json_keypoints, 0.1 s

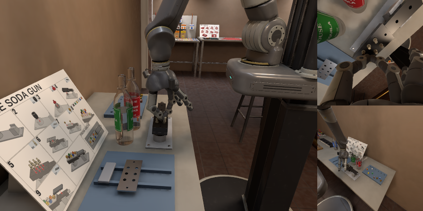R 400 168 114, -6 -6 -100, -69 -72 9, 0, tips 0 -9 175, 30 111 168, 0 6 177, -30 111 167. Base. Camera 298 879 451, 15 -91 -39, -98 -17 2
{"arm": {"points": [407.2, 176.1, 233.8, 407.0, 175.6, 113.4, 393.2, 161.2, 115.1], "thumb": [0.0, -9.4, 175.4], "index": [30.3, 110.7, 167.6], "middle": [0.0, 6.4, 177.1], "ring": [-30.3, 111.2, 167.5]}, "base": [0.0, 0.0, 0.000]}

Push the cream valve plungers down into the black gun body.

{"arm": {"points": [406.6, 176.8, 241.7, 406.6, 176.6, 121.3, 392.8, 162.2, 123.0], "thumb": [0.0, -2.4, 172.4], "index": [30.3, 109.5, 168.5], "middle": [0.0, -4.6, 172.1], "ring": [-30.3, 110.2, 167.5]}, "base": [-0.1, 0.0, 0.000]}
